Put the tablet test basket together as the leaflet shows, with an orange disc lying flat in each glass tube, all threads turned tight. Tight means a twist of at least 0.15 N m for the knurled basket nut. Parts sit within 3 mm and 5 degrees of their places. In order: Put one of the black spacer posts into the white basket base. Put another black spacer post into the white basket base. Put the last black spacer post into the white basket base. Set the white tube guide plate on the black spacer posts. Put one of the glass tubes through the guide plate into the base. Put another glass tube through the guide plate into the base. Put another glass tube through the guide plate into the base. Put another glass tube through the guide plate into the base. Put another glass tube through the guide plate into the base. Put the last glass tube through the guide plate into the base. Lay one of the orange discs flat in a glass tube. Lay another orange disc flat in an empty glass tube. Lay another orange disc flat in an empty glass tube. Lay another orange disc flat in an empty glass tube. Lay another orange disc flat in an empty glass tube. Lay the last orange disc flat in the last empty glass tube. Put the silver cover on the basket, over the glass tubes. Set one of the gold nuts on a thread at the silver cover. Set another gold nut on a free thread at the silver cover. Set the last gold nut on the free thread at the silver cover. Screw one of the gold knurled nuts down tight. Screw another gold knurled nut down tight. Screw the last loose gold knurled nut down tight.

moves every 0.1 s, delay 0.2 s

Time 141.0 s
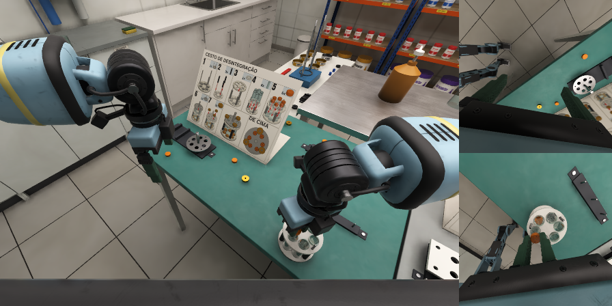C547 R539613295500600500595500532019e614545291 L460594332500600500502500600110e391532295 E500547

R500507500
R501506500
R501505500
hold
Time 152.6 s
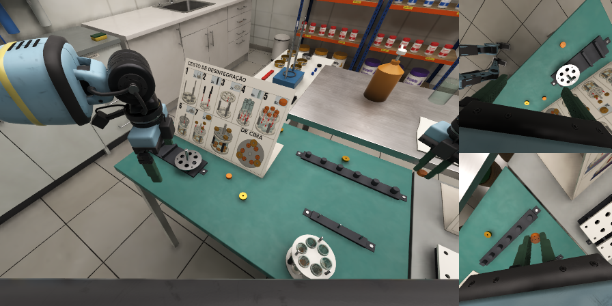C547 R630606330500600499542499409019e641543257 L460595332500600500502500600110e390532293 E500547

B490494437
B491494442
B492495454
B495497470
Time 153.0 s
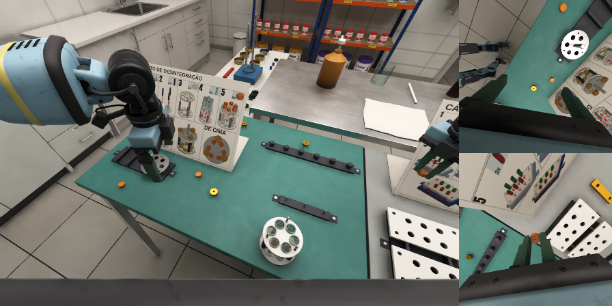C547 R630606331500600500542500409019e639543259 L459594332500600500502500600110e389532293 E500547

B498499487
hold
hold
hold
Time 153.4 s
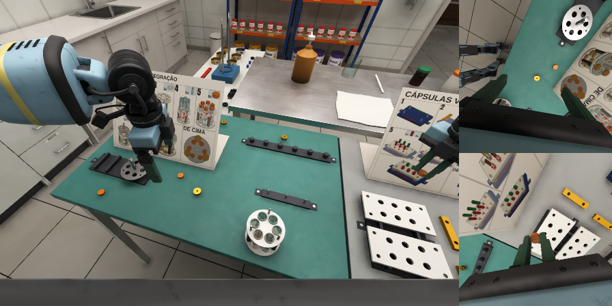C547 R630606331500600500542500409019e641543255 L459594332500600500502500600110e391532295 E500547

hold
hold
hold
hold
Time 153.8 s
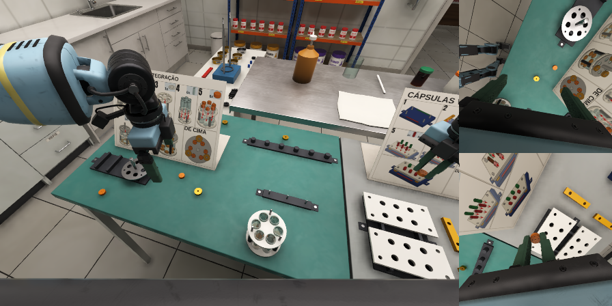C547 R630606331500600500542500409019e641543255 L460594332500600500502500600110e391532295 E500547

R487500496500501500500
R474501490500502500500
R461501485500502500500
R452501483500503500500
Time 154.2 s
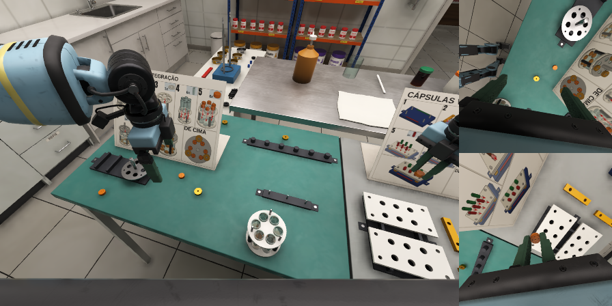C547 R626606329500600500541500409019e641543255 L460594332500600500502500600110e391532295 E500547

R449501482500504501500
R448501481500504501500
R449501481500503501500e496497510
R448501481500503501500
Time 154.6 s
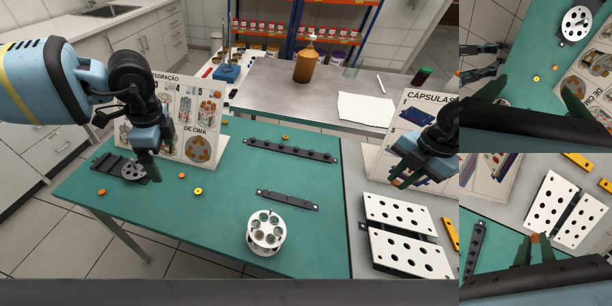C547 R606606322500600500537500407019e641544254 L460594332500600500502500600110e391532295 E500547

R447501482500503501500
R448501482499504500500
R449501482499504500500
R448501481500503501500e483498529
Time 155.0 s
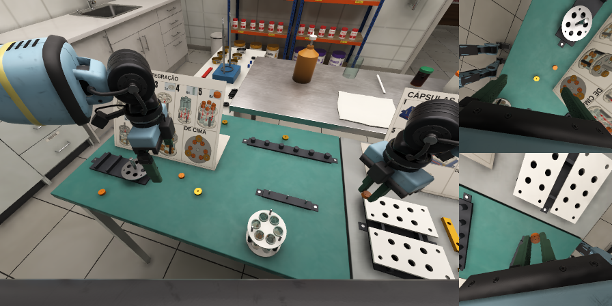C547 R583607314500600500532500405019e639543260 L460594332500600500502500600110e391532295 E500547

R448501481500503501500e479497532
R448501482500504501500e474498535
R448502481500504500500e469500538
R449501481500503500500e464501538
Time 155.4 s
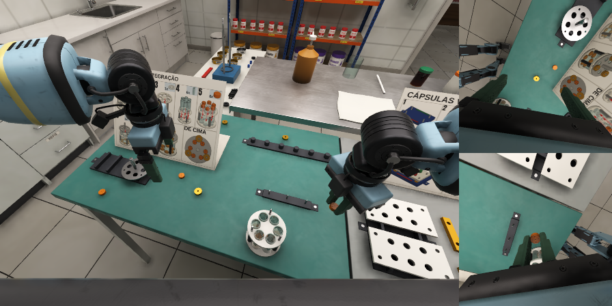C547 R560607306500600500527500404019e631543273 L460594332500600500502500600110e391532295 E500547

R448501481500503501500e460502537
R450501482500504501500e457502534
R457502484e459503528
R465504488500502501500e465503520
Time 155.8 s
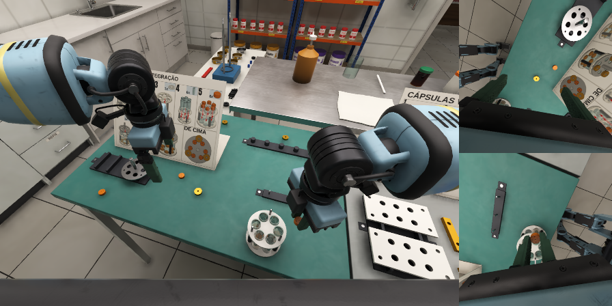C547 R537608297500600500522500402019e615543290 L460594332500600500502500600110e391532295 E500547

R481506493e480505510
R494507498
R500507500
R501505500
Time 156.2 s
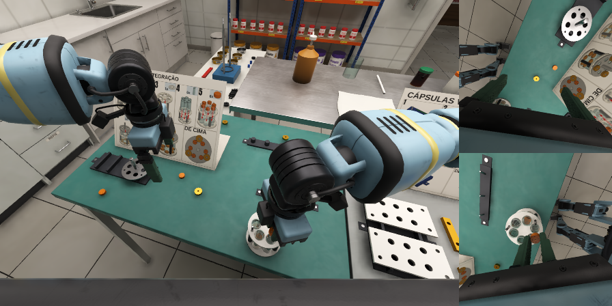C547 R525610293500600500519500402019e601544300 L460594332500600500502500600110e391532295 E500547

hold
hold
hold
hold
hold
